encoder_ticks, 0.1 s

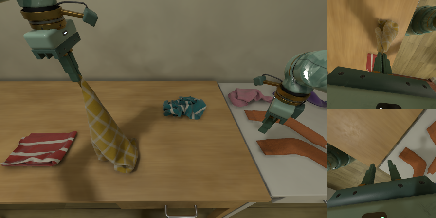R joints 79 65 -71 110 124 -118 33, 437 -341 1031, 0 0 -100, 76 -65 0, 36. L joints 117 45 -90 96 153 -129 9, 472 237 1199, 0 0 -100, -100 -1 0, 2. Torso joints 369. Base. Head 0 45. Camera 137 0 1408, 71 0 -71, 0 -100 0
2944,2792,1240,3295,3460,708,2422,36,3377,2562,1019,3139,3785,585,2152,2,369,0,0,2048,2048,2559

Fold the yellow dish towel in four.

2945,2792,1240,3295,3460,708,2422,36,3325,2596,1031,3182,3726,620,2132,3,369,0,0,2048,2047,2560
